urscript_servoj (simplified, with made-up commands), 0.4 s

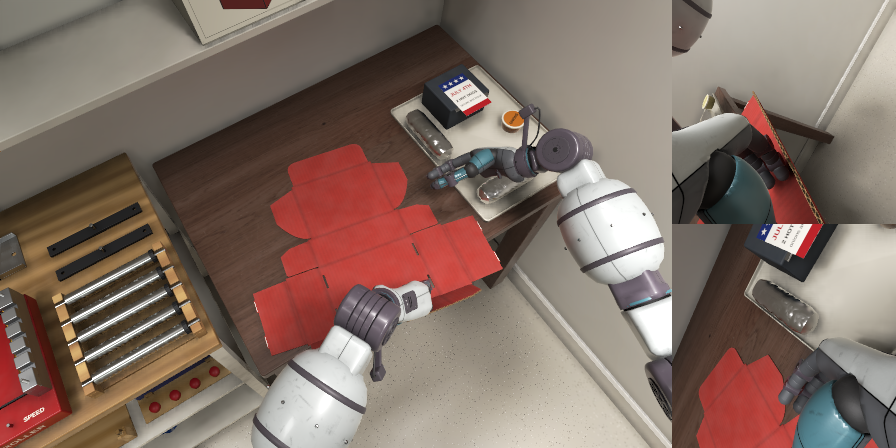R joints 16 25 12 87 65 -74 67, 659 -363 853, 24 94 -25, 54 -34 -77, 62, tips 21 17 153, 30 99 155, 6 99 155. L joints 36 20 -62 105 35 -62 -48, 503 -137 782, 44 5 -90, 19 97 15, 62, tips 21 -17 154, 30 -98 155, 6 -99 154. Torso joints 557. Base. Camera 263 86 1754, 42 -20 -89, -51 -86 -5
right: servoj([0.2803, 0.4387, 0.2137, 1.5271, 1.1338, -1.2858, 1.1664])
right: rq_move(122)
right: set_thumb([0.021, 0.017, 0.153])
right: set_index([0.030, 0.099, 0.155])
right: set_middle([0.006, 0.099, 0.155])
left: servoj([0.6324, 0.3537, -1.0771, 1.8314, 0.6104, -1.0908, -0.8318])
left: rq_move(122)
left: set_thumb([0.021, -0.017, 0.154])
left: set_index([0.030, -0.098, 0.155])
left: set_middle([0.006, -0.099, 0.154])
set_torso([0.557])
set_base([0.000, 0.000, 0.0000])

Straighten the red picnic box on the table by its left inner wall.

right: servoj([0.3780, 0.4206, 0.1817, 1.3778, 1.1627, -1.3676, 1.2902])
right: set_thumb([0.021, 0.016, 0.153])
left: servoj([0.6103, 0.3622, -1.0917, 1.8530, 0.5209, -1.0540, -0.8288])
left: rq_move(121)
left: set_index([0.030, -0.099, 0.155])
left: set_middle([0.006, -0.100, 0.154])
set_base([0.000, 0.000, 0.0002])
